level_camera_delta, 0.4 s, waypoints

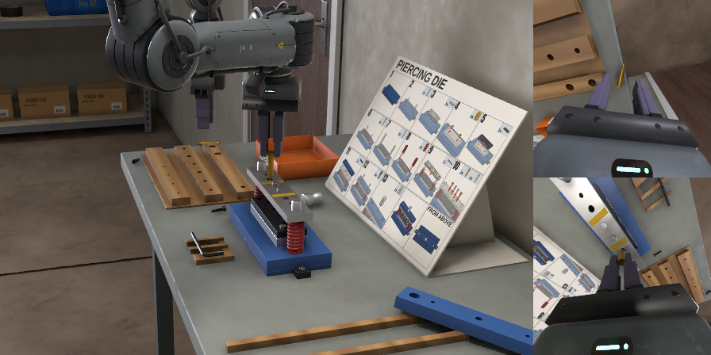R 14 447 1323, 0 100 0, -99 0 14, 12. L -136 542 1800, 0 100 0, 10 0 99, 41. Base. Camera 605, 0 35 94, 100 -1 0

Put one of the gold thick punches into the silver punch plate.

R499523501500500500488 L500500500 B500500500
